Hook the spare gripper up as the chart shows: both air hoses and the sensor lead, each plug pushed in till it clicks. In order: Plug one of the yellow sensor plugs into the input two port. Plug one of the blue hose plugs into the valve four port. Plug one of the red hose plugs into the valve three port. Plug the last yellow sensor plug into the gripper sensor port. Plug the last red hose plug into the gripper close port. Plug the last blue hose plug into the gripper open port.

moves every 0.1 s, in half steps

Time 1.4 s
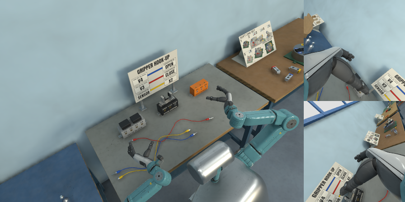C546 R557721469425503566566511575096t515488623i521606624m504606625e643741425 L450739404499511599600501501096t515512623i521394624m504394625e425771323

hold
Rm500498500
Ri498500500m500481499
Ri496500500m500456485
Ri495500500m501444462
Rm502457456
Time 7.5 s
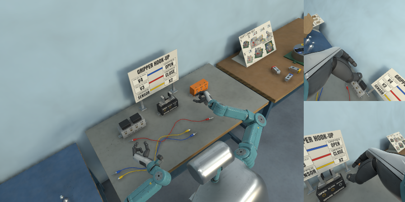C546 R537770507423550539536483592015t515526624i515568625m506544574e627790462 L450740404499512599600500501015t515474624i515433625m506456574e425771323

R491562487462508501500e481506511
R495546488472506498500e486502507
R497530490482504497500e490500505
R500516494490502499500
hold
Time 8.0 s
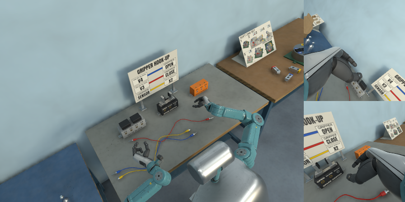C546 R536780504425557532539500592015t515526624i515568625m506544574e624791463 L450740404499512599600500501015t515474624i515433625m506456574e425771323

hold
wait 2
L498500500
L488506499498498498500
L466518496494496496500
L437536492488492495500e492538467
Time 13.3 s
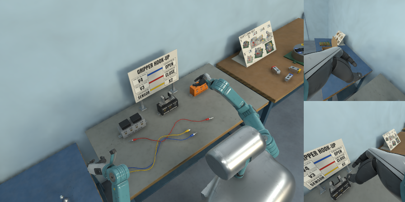C546 R536731503424557532539500592015t515526624i515568625m506544574e609760454 L397729380476557579596500529015t515474624i515433625m506456574e439759303

R522564476
R526574470502500500500
R528582466
R528584466e567538455
R528582468
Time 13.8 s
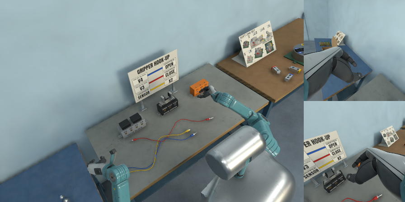C546 R543751496425557533539499592015t515526624i515568625m506544574e624772444 L397729380476557579596500529015t515474624i515433625m506456574e439759303

R526576470
R520562476
R515542485
R507522491
hold
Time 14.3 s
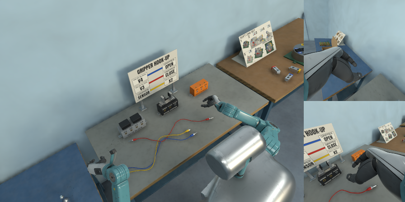C546 R548765490424557533539499592015t515526624i515568625m506544574e634778435 L397729380476557579596500529015t515474624i515433625m506456574e439759303

hold
hold
B500498500
B502493499
B504485497
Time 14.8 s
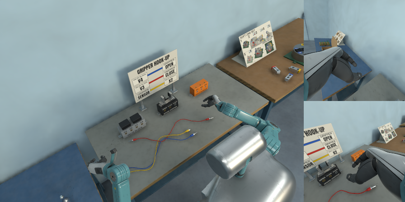C546 R550765491425557533540499592015t515526624i515568625m506544574e635778436 L398729382476557579596500529015t515474624i515433625m506456574e440759304

L502500504 B506477495
B507470494
B509463493
B510457492
B511451491
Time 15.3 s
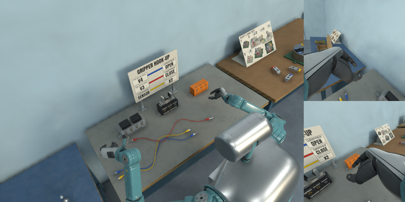C546 R566765509426557535542499591015t515526624i515568625m506544574e648778449 L412729403478557579597500526015t515474624i515433625m506456574e450759322

B513446490
B514442489
B514439489
B515436488
B516433488
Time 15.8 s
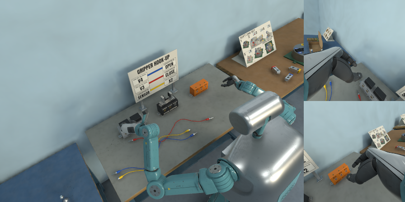C546 R594765537427557538546499589015t515526624i515568625m506544574e673778473 L435729438482557580598500522015t515474624i515433625m506456574e469759355

B516432487
B516433487
B515434487
B515435488
B515438489
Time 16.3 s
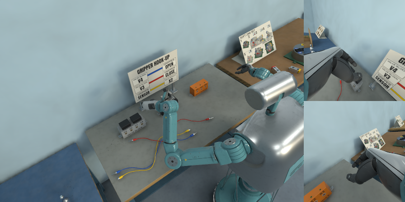C546 R623765563429557541550500587015t515526624i515568625m506544574e702778499 L460729472485557581598500518015t515474624i515433625m506456574e493759391

B514442489
B512446490
B511451491
B511456492
B509462493
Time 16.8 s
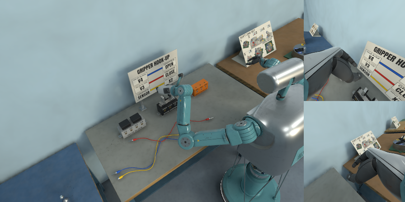C546 R651765587431557544553500585015t515526624i515568625m506544574e725778518 L485729503489557581599500514015t515474624i515433625m506456574e513759418

B507469494
B506477495
B504484497
B502492499
hold
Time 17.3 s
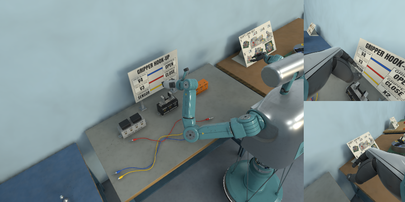C546 R660766594431557545554500584015t515526624i515568625m506544574e735778525 L493729512490557581599500512015t515474624i515433625m506456574e521759428

hold
hold
hold
hold
hold
hold
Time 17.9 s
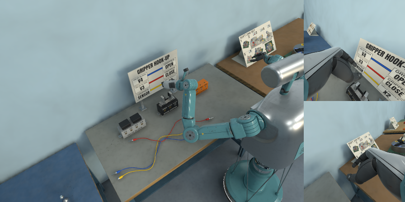C546 R660765594431557545554500584015t515526624i515568625m506544574e735778525 L493729511490557582599500512015t515474624i515433625m506456574e521759428

L501520490500508500500
L502542478500520500500
L502562466500528500500
L503574460500534500500
L507582457500538500500
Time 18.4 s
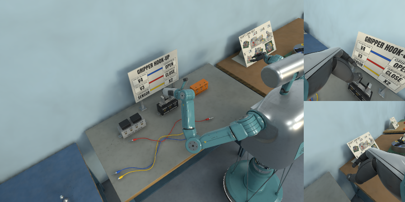C546 R660765594431557545554500584015t515526624i515568625m506544574e735778525 L494742505505557582600500493015t515474624i515433625m506456574e523766412

L507582455500538500500
L505582456498538498500
L505584456498538498500
L505584458500538500500
L505584458500538500500
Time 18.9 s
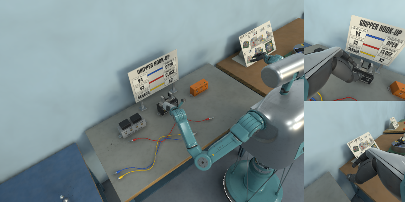C546 R660765594431557545554500584015t515526624i515568625m506544574e735778525 L497764493534557575591500459015t515474624i515433625m506456574e533776392

L505584458500538500500e531530480
L505584458500538500500e526528492
L507584459498540500500e518522501
L507582459498540500500e510514505
L507582459500538500500
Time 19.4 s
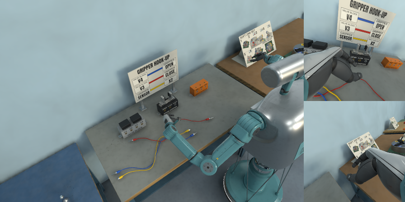C546 R660765594431557545554500584015t515526624i515568625m506544574e735778525 L499786481558557558571500430015t515474624i515433625m506456574e539782389

L507582461500538500500
L507580463498538502500
L506574466498534502500
L506556472500526500500
L505538480500518500500
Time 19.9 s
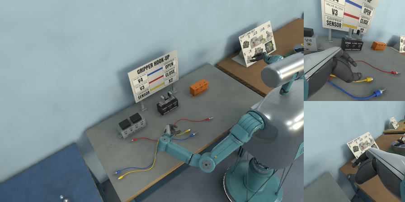C546 R660765594431557545554500584015t515526624i515568625m506544574e735778525 L502805471572557539548500412015t515474624i515433625m506456574e538783395

L501520490498510502500
hold
L500500500
L500500500500500500500
L500500500
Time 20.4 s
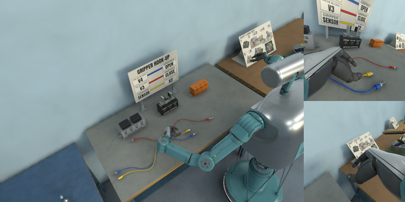C546 R660765594431557545554500584015t515526624i515568625m506544574e735778525 L502809469574557535542500409015t515474624i515433625m506456574e537783396

L504500502
L521508511
L539518519
L554524524
L558526526500502498500
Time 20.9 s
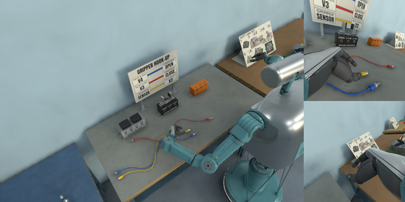C546 R660765594431557545554500584015t515526624i515568625m506544574e735778525 L511812473574557534542500409015t515474624i515433625m506456574e542787394

L548530523
L533532516
L519530507
L506522502
L502512500
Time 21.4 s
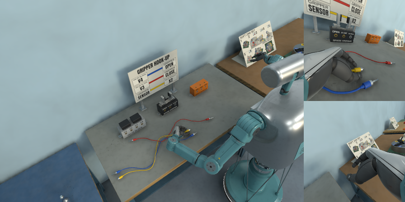C546 R660765594431557545554500584015t515526624i515568625m506544574e735778525 L517820476575557534541500409015t515474624i515433625m506456574e547791394

L500504500
hold
hold
L500502500
hold
L500502500
Lt499500500
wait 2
L500502500502500502500t499495500i500504500
L500504500506500504500
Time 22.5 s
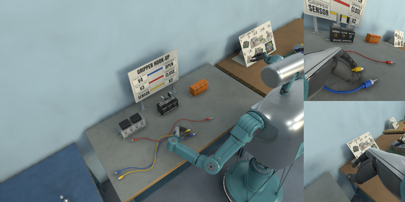C546 R660765594431557545554500584015t515526624i515568625m506544574e735778525 L517820476575557534541501409013t517473625i516434625m506456574e547791395

L500506500508500503500t499495500
L500506500506500504500t498495500i500504500
Lt497495500i500504500
Lt497495499i500504500
Lt496494499i500505500
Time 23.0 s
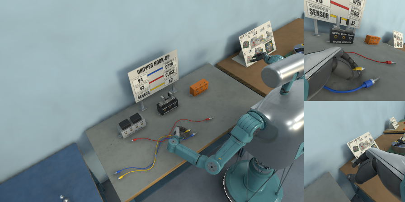C546 R660765594431557545554500584015t515526624i515568625m506544574e735778525 L517820476574557536541505409005t518468625i516439625m506456574e548792395

Lt497495500i500505500
Lt497500500i500502500
L502506500500500500500t498495498i501506498m500500499
Lt499489496i502512495m500500497
L502502500t499485495i503516494
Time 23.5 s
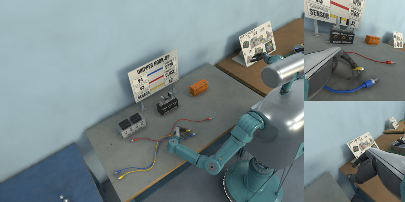C546 R660765594431557545554500584015t515526624i515568625m506544574e735778525 L517820476574557537541506409002t518466624i516442625m506456573e548792395

L504480504t499485495i502514495m500500497
L509454509t499484495i502514495m500500497
L517440517t500489497i501509497m500500497
L526440526t501488496i502511496m500500497
L541454541t501486495i502513495m500500497
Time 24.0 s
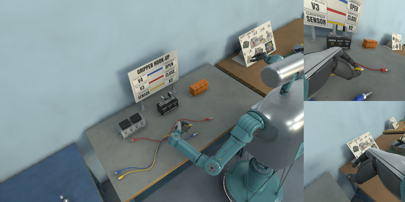C546 R660765594431557545554500584015t515526624i515568625m506544574e735778525 L521809480573557537541505409001t516465624i516442625m506456569e547791393

L554472554t502485495i502514495m500500497
L563484562m500500497
L565490566m500500497
L565492566m500500497
L565492566
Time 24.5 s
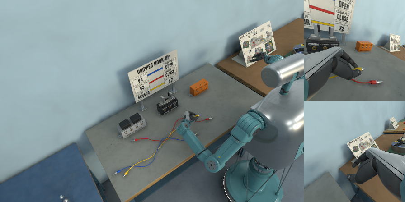C546 R660765594431557545554499584015t515526624i515568625m506544574e735778525 L537804496574557536541505409001t517465624i516442625m507456564e550795398

L565494564
L565494564t502486495i502513495m500499499
L565492566t502488496i502511496
L565492566t501493498i500506498
L562492560t501491497i501508497
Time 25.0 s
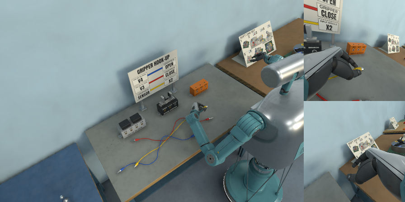C546 R660765594431557545554500584015t515526624i515568625m506544574e735778525 L556802515574557536541505409002t517465624i516441625m507455562e553799409

L556492554t501490497i501510497
L543496541t501491497i501509497
L528498528t501494498i501506498
L513500513m500500501
L502500504
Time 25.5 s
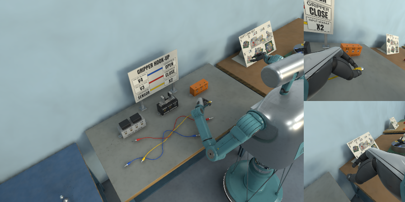C546 R660765594431557545554500584015t515526624i515568625m506544574e735778525 L564801524574557537541505409002t518465624i516441625m507455563e556801418

L500500500t501493498
hold
hold
hold
B500494500
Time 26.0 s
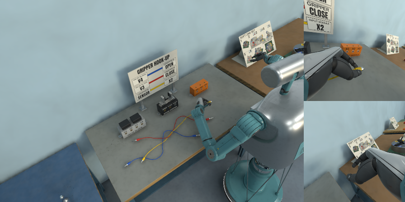C546 R660765594431557545554499584015t515526624i515568625m506544574e735778525 L564801524574557537541505409002t518465624i516441625m507455563e556801418

B500482500
B500468500
B501457500
B501449501
B501443501
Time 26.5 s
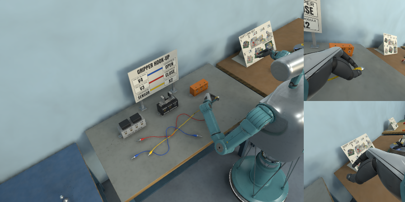C546 R677765606431557545554499584015t515526624i515568625m506544574e750778535 L582802535574557537541505409002t518465624i516441625m507455563e571801428

B501439501
B501438500
B501440500
B501445501
B500452501
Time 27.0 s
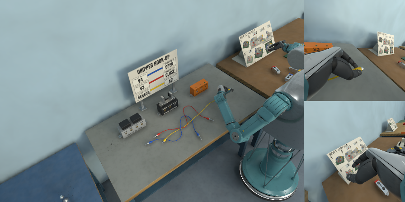C546 R705765624431557545554500584015t515526624i515568625m506544574e778778554 L610801553573557537542505409002t518465624i516441625m507455563e599801446

B500462500
B500474500
B500487500
hold
hold
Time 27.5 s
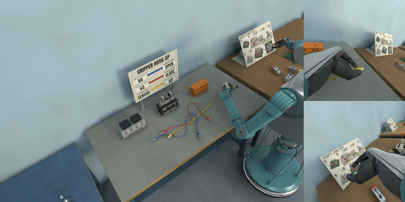C546 R713765629431557545554500584015t515526624i515568625m506544574e789778560 L618801558573557537542505409002t518465624i516441625m507455563e610801452

hold
hold
hold
hold
hold
L494496498500492500500
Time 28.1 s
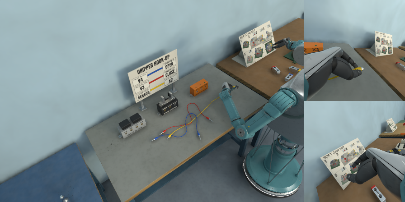C546 R713765629431557545554500584015t515526624i515568625m506544574e789778560 L618801558573557537542505409002t518465624i516441625m507455563e610801452

L486494497500484500500
L478490496498476498500
L473488494498468498500
L472486494498466498500
L470486494498464498500
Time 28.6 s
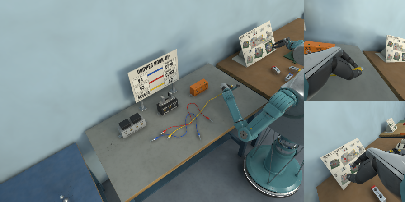C546 R713765629431557545554500584015t515526624i515568625m506544574e789778560 L611799557564557552562504421002t518465624i516441625m507455563e614803449

L470486494498464500500
L472486494500464500500t501492497
L472486494500464498500
L470490494498464498500t501493498
L470490494498464498500t501492498i501508498e529508512
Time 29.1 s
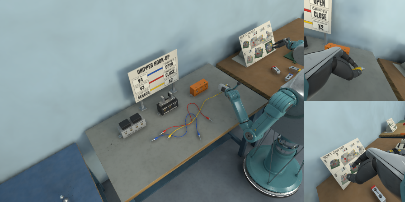C546 R713765629431557545554500584015t515526624i515568625m506544574e789778560 L602795556544557570584502446002t518465624i516441625m507455563e624807450

L470492494498464500500t501491497i501510497e517504507
L472494496498464500500t501492498i501508498m500500499e511504507
L472496496500464500500t500494498i501506498e511504509
L472498496500464500500e509502511
L472500496500464498500i501507498m500500501e509502513
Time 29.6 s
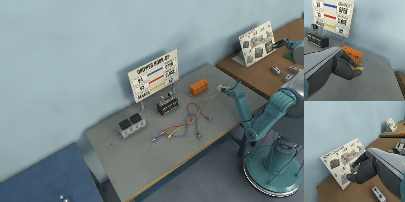C546 R713765629431557545554500584015t515526624i515568625m506544574e789778560 L594794555521557579597501474002t519465624i516441625m507455563e627808452

L470502496500464500500e507500518
L470504496498464500500e503500520
L470508498498464500500e499498520
L470510498500464500500e498498522
L470510498500464500500e496496522
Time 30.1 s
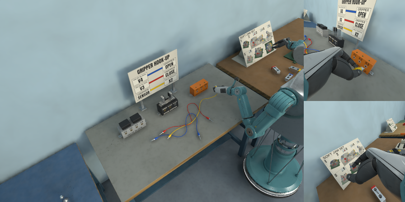C546 R713765629431557545554500584015t515526624i515568625m506544574e789778560 L584795554491557582599500511002t518465624i516441626m507455563e628807457

L470512498500464500500e494496525
L468514500500464500500e490494529
L468518502498464500500e486492531
L465522509498464500500e482488535
L463528513500468500500e481486537
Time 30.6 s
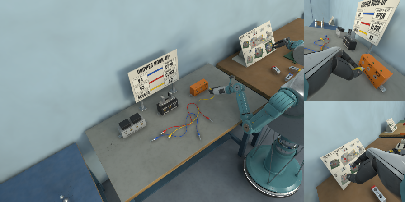C546 R713765629431557545554499584015t515526624i515568625m506544574e789778560 L574800554465558574590500543002t518465624i516441626m507455563e624805465

L465536521500476500500e470484530
L470540528500486500500e460480523
L476538530500494500500e463480519
L482534527t500492498i501508497e479486516
L487522519t500491498i502510497
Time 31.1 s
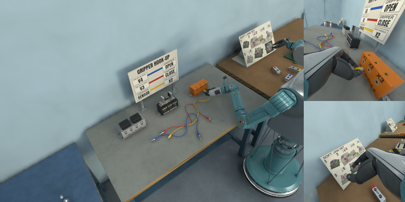C546 R713765629431557545554499584015t515526624i515568625m506544574e789778560 L566809561456557569584500554002t518465624i516441625m507455563e616801472

L493508513t500492498i501508497m500500499
Lt500494498i501506498
hold
L500500500
Lm500500501
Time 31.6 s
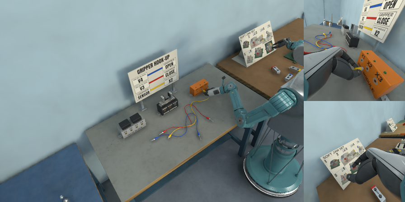C546 R713765629431557545554500584015t515526624i515568625m506544574e789778560 L565810563456557569584500554002t518465624i516441625m507455563e616800473

hold
hold
L496500506498502500500
L493502511498504498500
L493502513
L495500508
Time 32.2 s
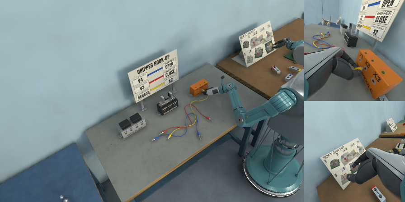C546 R713765629431557545554500584015t515526624i515568625m506544574e789778560 L564811565458558569585500552002t518465624i516441625m507455563e616800474

L497500508
L497500508
hold
Lt500493498i501507498
Lt500491498i501509498
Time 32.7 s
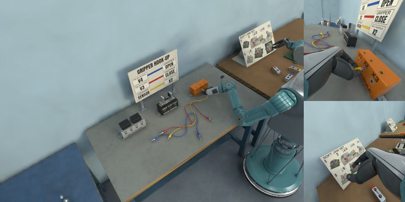C546 R713765629431557545554500584015t515526624i515568625m506544574e789778560 L564811566458558569585500552002t518465624i516441625m507455563e616799476

Lt501490497i502511497m500500499
Lt501489497i502513496
Lt501487496i502514495
Lt502486495i503515494
hold
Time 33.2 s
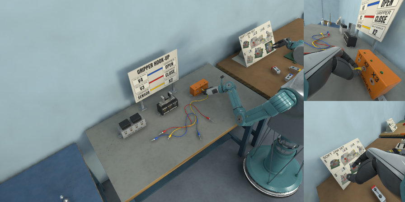C546 R713765629431557545554500584015t515526624i515568625m506544574e789778560 L564811566458558569585500552001t518464624i516442625m507455563e616799476

Lt502479492i504521491
L500498504t502475490i504525489
Lt502475489i503525488
L500498506i503526488
L499500508
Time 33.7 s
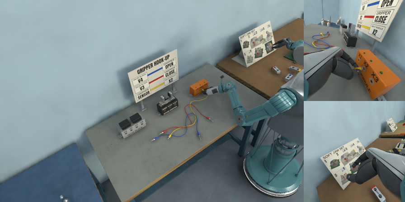C546 R713765629431557545554500584015t515526624i515568625m506544574e789778560 L564811566458559569585500553000t518463624i517442625m507455563e616799476

L499500510e488492505
Le484492503
L496498506
hold
L498500506
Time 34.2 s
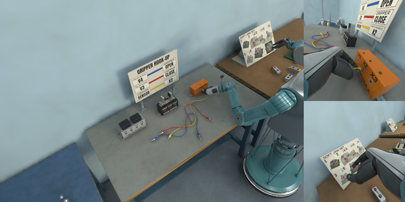C546 R713765629431557545554500584015t515526624i515568625m506544574e789778560 L563810566457559569585500553000t518463624i516442625m507455563e614798476

hold
hold
L501500508
hold
L499500510t504477490
